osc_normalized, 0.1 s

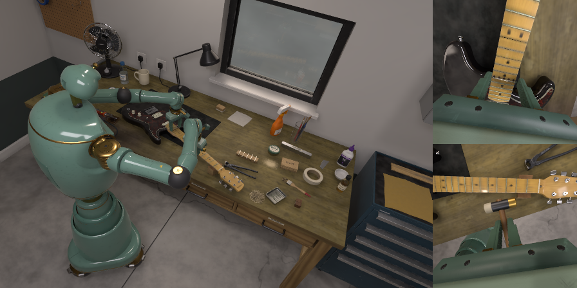R 469 -329 178, 24 5 -97, 26 -96 2, 12. L 565 -27 83, 0 -1 -100, -100 -1 0, 54. Base. Camera -246 -1054 1225, 55 46 -69, 72 -68 12

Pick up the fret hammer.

[0.000, 0.000, 0.000, 0.000, 0.000, 0.000, 0.99, 0.000, 0.000, 0.000, 0.000, 0.000, 0.000, 0.08, 0.000, 0.000, 0.000]
